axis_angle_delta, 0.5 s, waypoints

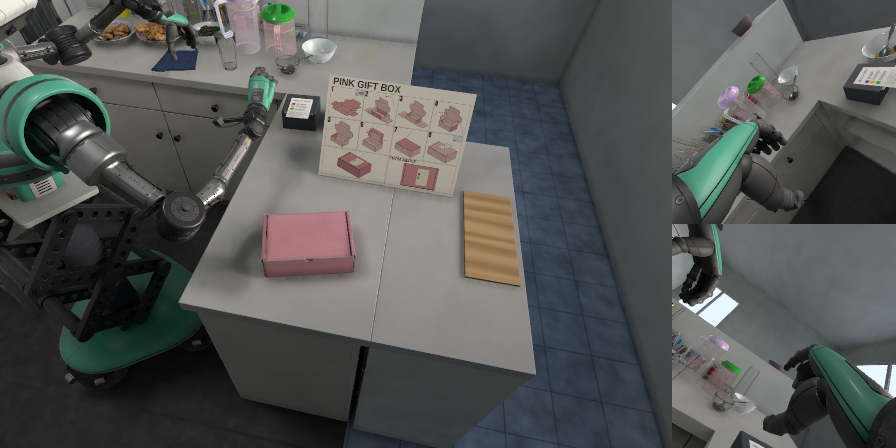R 598 -265 1005, 80 43 -42, 37 21 91, 50, tips 15 2 125, 15 91 125, 6 43 75, -10 40 67, -21 39 60. L 540 1 1058, 0 1 -100, -100 -5 -1, 71, tips 15 -4 124, 21 -90 125, 4 -89 126, -13 -89 122, -28 -92 108. Base. Camera -199 -1072 1672, 54 35 -76, 57 -82 2

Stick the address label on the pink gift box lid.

right position: 0.1 -2.8 -1.1; gripper: 2.4; thumb: 0.0 1.9 0.0; index: 0.0 -1.6 0.0; middle: 0.0 0.0 0.0; ring: 0.0 0.0 -0.1; little: 0.0 0.0 0.0
left position: 0.0 0.0 0.0; gripper: 7.0; thumb: 0.0 0.0 0.0; index: 0.0 0.0 0.0; middle: 0.0 0.0 0.0; ring: 0.0 0.0 0.0; little: 0.0 0.0 0.0
